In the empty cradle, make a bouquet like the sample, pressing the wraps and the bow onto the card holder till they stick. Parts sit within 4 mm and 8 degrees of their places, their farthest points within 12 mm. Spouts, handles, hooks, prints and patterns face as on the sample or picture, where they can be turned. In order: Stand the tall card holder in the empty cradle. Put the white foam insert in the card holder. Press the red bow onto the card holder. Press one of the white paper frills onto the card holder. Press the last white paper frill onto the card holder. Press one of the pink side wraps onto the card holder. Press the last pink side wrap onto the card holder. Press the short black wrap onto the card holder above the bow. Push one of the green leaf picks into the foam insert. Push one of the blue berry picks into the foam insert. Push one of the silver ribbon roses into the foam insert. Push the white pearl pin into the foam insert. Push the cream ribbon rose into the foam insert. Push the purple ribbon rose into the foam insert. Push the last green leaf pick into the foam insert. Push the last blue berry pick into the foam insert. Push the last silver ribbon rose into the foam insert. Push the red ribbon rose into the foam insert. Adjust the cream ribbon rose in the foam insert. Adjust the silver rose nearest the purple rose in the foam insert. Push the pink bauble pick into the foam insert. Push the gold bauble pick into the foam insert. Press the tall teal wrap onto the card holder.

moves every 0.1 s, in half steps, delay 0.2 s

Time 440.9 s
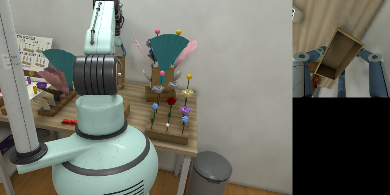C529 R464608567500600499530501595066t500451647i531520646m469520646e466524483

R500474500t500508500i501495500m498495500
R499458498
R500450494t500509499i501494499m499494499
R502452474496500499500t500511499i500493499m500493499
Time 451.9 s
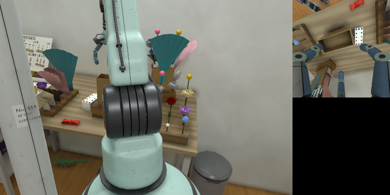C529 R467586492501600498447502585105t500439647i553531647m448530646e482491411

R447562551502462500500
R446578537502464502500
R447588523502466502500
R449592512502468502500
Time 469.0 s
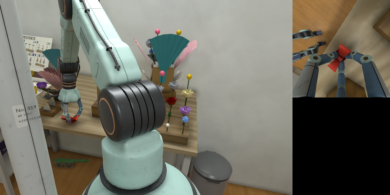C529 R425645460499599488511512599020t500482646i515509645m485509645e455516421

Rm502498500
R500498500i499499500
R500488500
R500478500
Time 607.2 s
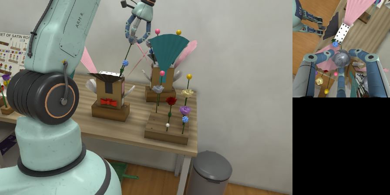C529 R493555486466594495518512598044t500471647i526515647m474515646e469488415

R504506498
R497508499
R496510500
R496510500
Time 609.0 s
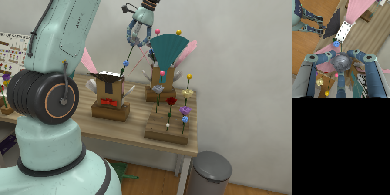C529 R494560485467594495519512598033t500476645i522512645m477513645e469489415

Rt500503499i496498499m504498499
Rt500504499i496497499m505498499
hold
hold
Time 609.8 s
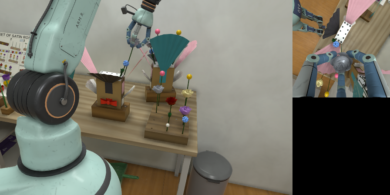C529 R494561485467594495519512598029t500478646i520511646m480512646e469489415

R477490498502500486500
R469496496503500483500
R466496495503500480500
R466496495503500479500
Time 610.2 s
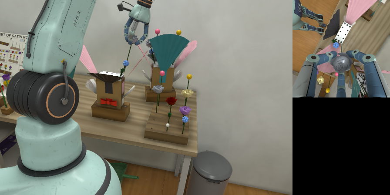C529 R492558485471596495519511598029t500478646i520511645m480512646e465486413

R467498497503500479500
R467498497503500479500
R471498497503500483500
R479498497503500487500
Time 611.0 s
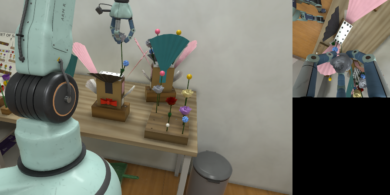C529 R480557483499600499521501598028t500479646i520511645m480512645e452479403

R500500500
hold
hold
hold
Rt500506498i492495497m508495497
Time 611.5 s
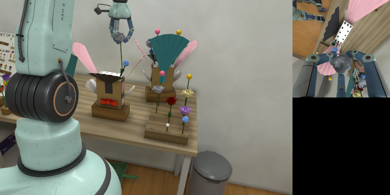C529 R479557483500600499521501598028t500479646i520511645m480512645e452478403

Rt500508497i490494496m510494495
Rt500509497i489493496m511494495
Rt500506498i491496497m508496497
Rt500504499m505497499
Rt500497504i504503505m495503506
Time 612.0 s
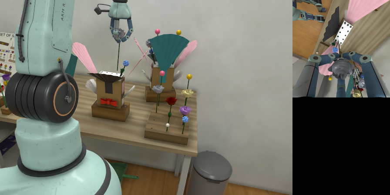C529 R479557483500600499521501598009t500487643i510505642m489506641e452478403

Ri505503505m495503505
Rt500493503i508504504m497501504
Rt500495501m502499501
Rm503498501
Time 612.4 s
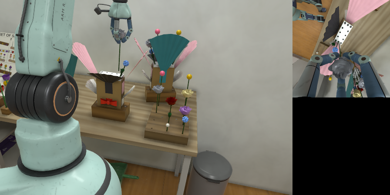C529 R479557483500600499521501598013t500485646i512507646m487508646e452478403

Rm504498500
Rm504497500
Rm505497500
Rm505497500
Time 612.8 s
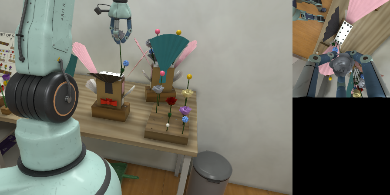C529 R479557483500600499521501598017t500480647i516509646m490506647e452478403

Rt500501500
Rt500505498i494497497m505497496
Rt500505500i496498500m502499500
Rt500504500
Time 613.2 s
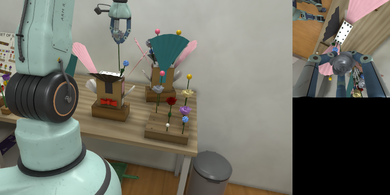C529 R479557483500600499521501598013t500480647i516509646m494503647e452478403

R498500501t500503501i498499502
Rt500504500i497498500
R496502502t500505500i496498500
R496504504t500502499i496498498m504498498
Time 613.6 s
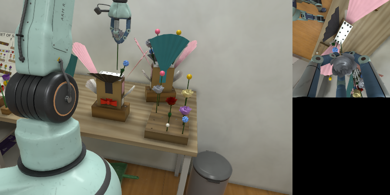C529 R479557483500600499521501598006t500486646i513507647m496502647e452478403

R496504504t500507496i490493494m511494493
Rt500512492i483489488m518490487
R498500501t500515491i482488487m519489485
R498500501t500508496i490495494m511494492
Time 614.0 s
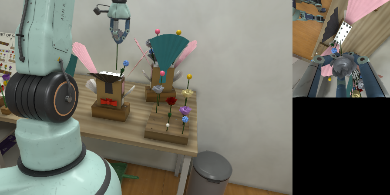C529 R478558484500600499521501598000t500490645i508505645m500500645e452479404

Rt500503499i495498498m506497496
Ri494497497
Rt500505498m506497496
Ri492495496
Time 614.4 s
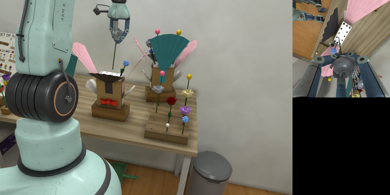C529 R478558484500600499521501598000t500490645i509505645m500500645e452479404

Rt500504501i497498501m497502502
hold
Rt500505500i498499500
Rt500504497i494496496m505496497
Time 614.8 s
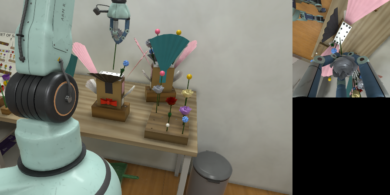C529 R478558484500600499521501598000t500489647i510506646m499501645e452479404

Rt500510493i486491490m513492491
Rt500515490i480487485m519488485
R501502502t500516491i479488486m519488485
R505502502501500502500i480490487
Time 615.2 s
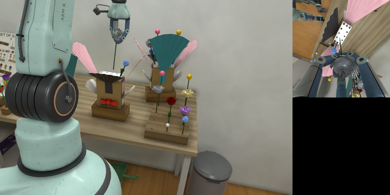C529 R478558484500600499521501598000t500491646i509505646m499502646e452479404

R512504501503500505500m518489486
R521506501502500508500
R525508501503500510500
R526508503504500512500m519489485
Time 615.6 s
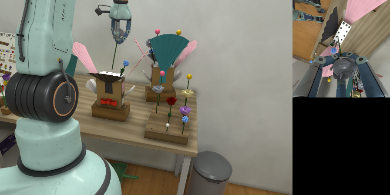C529 R479559484497600500521501598000t500491646i509503646m499501646e452479404

R524508503503500510500
R526508503501500511500
R525508501501500511500
R526508503503500510500
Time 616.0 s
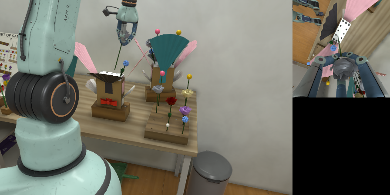C529 R484560485490600502521501598000t500491646i509503646m499501646e456480406

R523508502503502510500
R521508501503502510500
R516506501502500508500
R512504501
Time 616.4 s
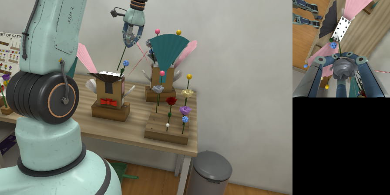C529 R490562485481598503522501598000t500491646i509503646m499501646e460482408

R507502501501500502500
R503502501501500502500
hold
hold
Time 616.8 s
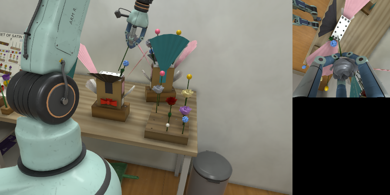C529 R492563486478597504521501598000t500491646i509503646m499501646e463483410

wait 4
R502500499
hold
R502502499502500499500
R504504498504502498500
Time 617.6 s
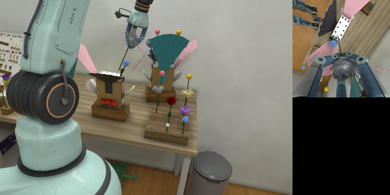C529 R492563486478597504521501598000t500491646i509503646m499501646e463483410

R504504498504502498500
R504504500504502498500
R506504499504502500500
R505504497504500500500
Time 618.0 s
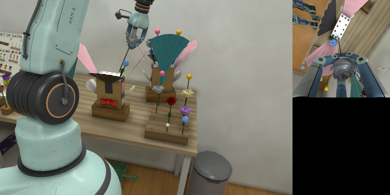C529 R493564485479598506522498597000t500491646i509503646m499501646e463483409

R504504500504500498500
R504504500504502498500
R504504498504502498500
R504504498504502498500
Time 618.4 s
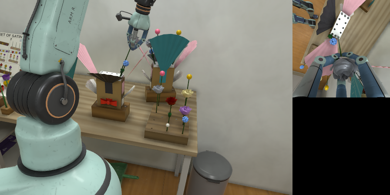C529 R494565485480597509523495597000t500491646i509503646m499501646e463482408

hold
R502500499502500499500
hold
hold
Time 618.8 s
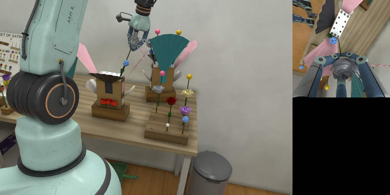C529 R494565485481597512524493597000t500491646i509503646m499501646e462482407

R500502500
hold
hold
hold
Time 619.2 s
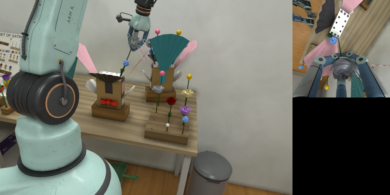C529 R495565485481597512524493597000t500491646i509503646m499501646e462481406

hold
R501502502
R501504502
R501506502
R498510501503500501500
R498510501
R498508501
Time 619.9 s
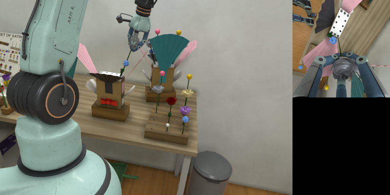C529 R495566485481597512524493597000t500491646i509503646m499501646e462482407

R497508499
R496508500
R497506499m518489486
R498506501
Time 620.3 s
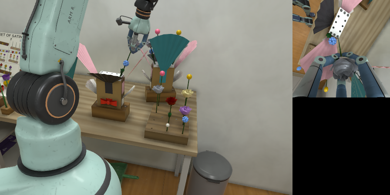C529 R494568486481597513524492597000t500491646i509503646m499501646e462482407

Rt500510495i486494492m512492491
R500502500t500510494i486493491m513492490
hold
Rt500511494
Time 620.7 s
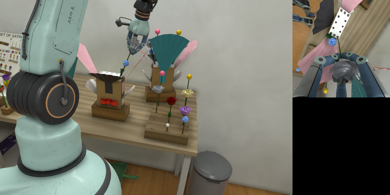C529 R494570486481597513524492597000t500491646i509504646m499501646e462482407

Ri485493491
hold
Rt500512494m514491490
Ri484492490m515491489
Rt500512493
Rt500513493
hold
Rt500507495i489495493m508495493
Rt500497499i500502498m495502499
Rt500490501i508506501m486508501
Rt500490501m486508502
hold
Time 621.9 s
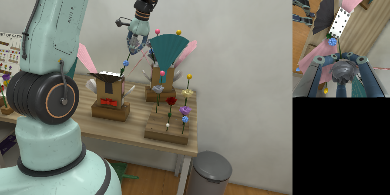C529 R494570486481597513524492597000t500490645i509504646m497502645e462482407

hold
Ri502501500
hold
hold
hold
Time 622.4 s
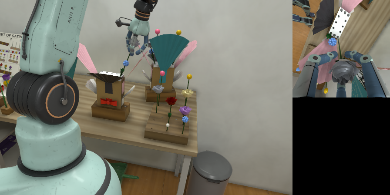C529 R494570486481597513524492597022t500480646i516509647m484510647e462482407

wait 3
R500498500498500501500
R500498500496500502500
hold
R497500499497500504500
R497498499497498504500
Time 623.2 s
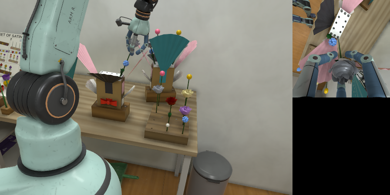C529 R494569486480597512524493597023t500480646i517510647m483510647e463482408

R500498500496498502500
R500500500495498503500
hold
R500498500497500504500
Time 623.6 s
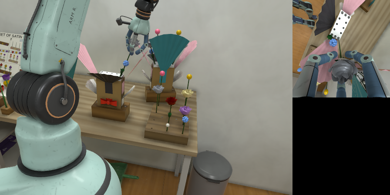C529 R493569485478597509523496597023t500480646i517510647m483510647e463483409

R497496499497500504500
R497498499497498504500
R498500501495498503500
R500500500495500503500
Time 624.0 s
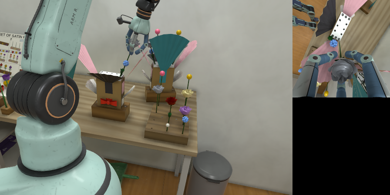C529 R493569485475597507523499597023t500480646i517510647m483510647e464484410

R500500500497500504500
R500498500497498504500
R499498498497498504500
R498498501496500502500
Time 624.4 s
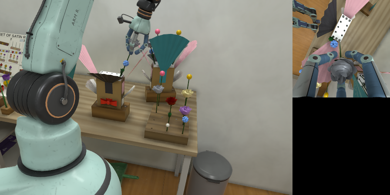C529 R493569485473596504522502598023t500480646i517510647m483510647e465485411

R498498501496500502500
R500500500496498504500
R499500498
R500498500496500502500
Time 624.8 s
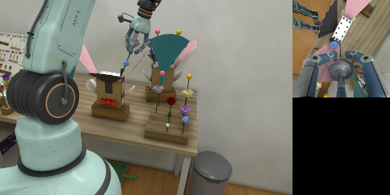C529 R492568485471596501521505598023t500480646i517510647m483510647e466486413

R497498499496498502500
R498498501497498504500
R500498500496500504500
R500500500496500504500
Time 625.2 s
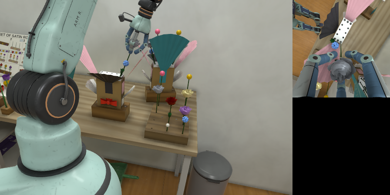C529 R492568485469595499520508598023t500480646i517510647m483510647e467487414

R498500501
R498498501498498501500
R499498498498498501500
R500500500498500501500
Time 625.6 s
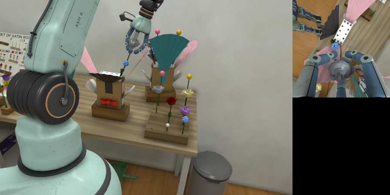C529 R492567485467594496519511598023t500480646i517510647m483510647e468488415

hold
hold
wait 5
Rt500488500i510506500m490506500
Rt500482500i515509500m484509500
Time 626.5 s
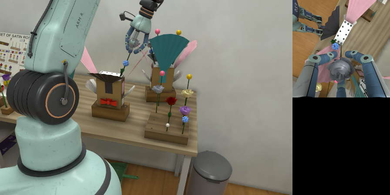C529 R492567485466594495519512597023t500480646i517510647m483510647e468489416

hold
hold
hold
hold
